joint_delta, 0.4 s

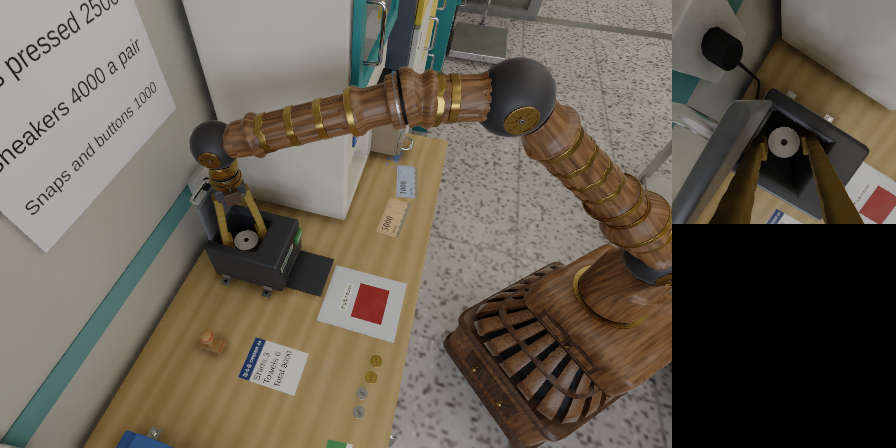R joints 31 46 62 0 72 64, 941 -546 98, 0 0 -100, -100 9 0, 67. Camera 1006 84 936, -28 -53 -80, -88 47 0

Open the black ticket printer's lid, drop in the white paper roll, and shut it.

R500489464500546500500
